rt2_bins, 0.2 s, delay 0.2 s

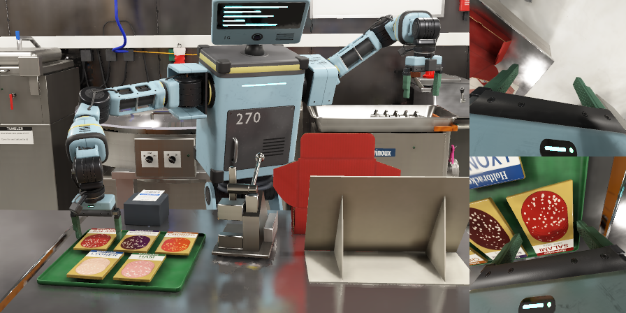R 320 -626 886, -15 8 -99, -47 -88 0, 110. L 411 435 1244, 0 0 -100, 0 100 0, 110. Base. Camera 1860 -820 1493, -90 36 -24, 38 93 -1

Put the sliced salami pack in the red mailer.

0 128 127 129 128 128 128 0 128 128 128 128 128 128 0 128 128 128
